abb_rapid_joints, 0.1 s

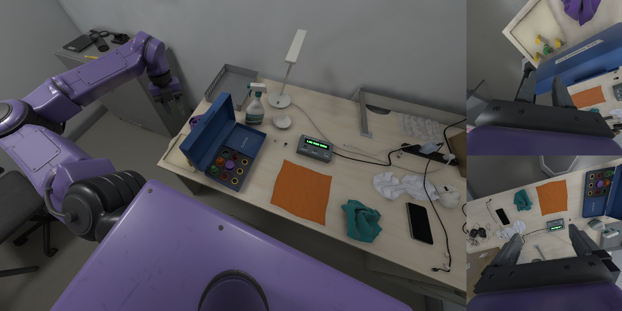R joints 156 42 61 80 66 156 149, 428 -264 629, 0 0 -100, 0 100 0, 94. L joints 126 87 58 110 63 120 28, 402 405 293, -14 -16 -98, 72 -69 1, 34. Torso joints 801. Base. Head 25 62. Camera 108 27 747, 43 20 -88, 42 -91 0
T_ROB_R: MoveAbsJ [155.7,41.7,60.7,80.3,66.4,156.0,149.2], vmax, fine, tool0;
T_ROB_R: g_MoveTo 94.0;
T_ROB_L: MoveAbsJ [126.1,87.4,58.1,109.8,63.1,120.4,27.9], vmax, fine, tool0;
T_ROB_L: g_MoveTo 34.2;
Set_torso [800.6];
Set_base [0.0,0.0,0.0];
Set_head [24.9,62.0];

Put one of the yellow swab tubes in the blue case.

T_ROB_L: MoveAbsJ [124.5,91.8,55.5,107.9,60.9,116.7,28.3], vmax, fine, tool0;
